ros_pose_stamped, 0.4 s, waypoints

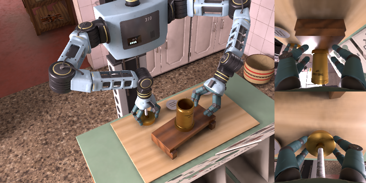R 365 -124 31, 1 0 -100, 5 -100 0, 62, tips 19 -38 131, 19 40 131, -19 40 131, -19 -39 131. L 499 65 103, 12 -70 -71, 99 17 0, 58, tips 19 38 131, 19 -37 131, -19 -37 131, -19 38 131. Base. Camera 1071 -458 882, -69 29 -66, 46 89 -8
right_pose: {position: {x: 0.3648, y: -0.1242, z: 0.0312}, orientation: {x: -1.000, y: -0.024, z: -0.003, w: 0.001}}
right_gripper: {position: 0.0621}
right_thumb: {thumb_x: 0.0189, thumb_y: -0.0381, thumb_z: 0.1307}
right_index: {index_x: 0.0186, index_y: 0.0402, index_z: 0.1312}
right_middle: {middle_x: -0.0186, middle_y: 0.0403, middle_z: 0.1312}
right_ring: {ring_x: -0.0186, ring_y: -0.0393, ring_z: 0.1311}
left_pose: {position: {x: 0.4991, y: 0.0647, z: 0.1030}, orientation: {x: 0.597, y: 0.706, z: -0.247, w: 0.291}}
left_gripper: {position: 0.0583}
left_thumb: {thumb_x: 0.0186, thumb_y: 0.0375, thumb_z: 0.1314}
left_index: {index_x: 0.0186, index_y: -0.0370, index_z: 0.1309}
left_middle: {middle_x: -0.0186, middle_y: -0.0375, middle_z: 0.1307}
left_ring: {ring_x: -0.0186, ring_y: 0.0378, ring_z: 0.1308}
base: {forward: 0.0000, left: 0.0000, turn_left: 0.000}

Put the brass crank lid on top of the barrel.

right_pose: {position: {x: 0.3745, y: -0.1186, z: 0.1799}, orientation: {x: -1.000, y: -0.024, z: -0.003, w: 0.001}}
right_gripper: {position: 0.0476}
right_thumb: {thumb_x: 0.0185, thumb_y: -0.0201, thumb_z: 0.1279}
right_index: {index_x: 0.0186, index_y: 0.0115, index_z: 0.1262}
right_middle: {middle_x: -0.0186, middle_y: 0.0128, middle_z: 0.1263}
right_ring: {ring_x: -0.0186, ring_y: -0.0121, ring_z: 0.1262}
left_pose: {position: {x: 0.4989, y: 0.0647, z: 0.1032}, orientation: {x: 0.596, y: 0.706, z: -0.247, w: 0.291}}
left_gripper: {position: 0.0578}
left_thumb: {thumb_x: 0.0185, thumb_y: 0.0375, thumb_z: 0.1314}
left_index: {index_x: 0.0186, index_y: -0.0370, index_z: 0.1306}
left_middle: {middle_x: -0.0186, middle_y: -0.0374, middle_z: 0.1307}
left_ring: {ring_x: -0.0186, ring_y: 0.0375, ring_z: 0.1308}
